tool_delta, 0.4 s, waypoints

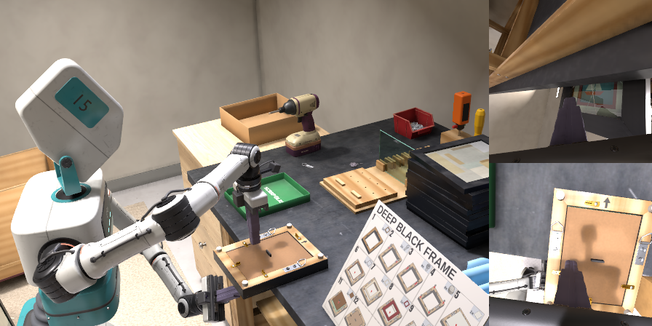R -47 895 1324, 1 100 0, 40 0 -92, 0. L -86 1002 1245, 68 -57 -46, -1 -64 77, 0. Base. Camera 1872, -4 45 89, 100 8 0

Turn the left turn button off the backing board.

R480492511500499500501 L498499501497488491500 B500500500
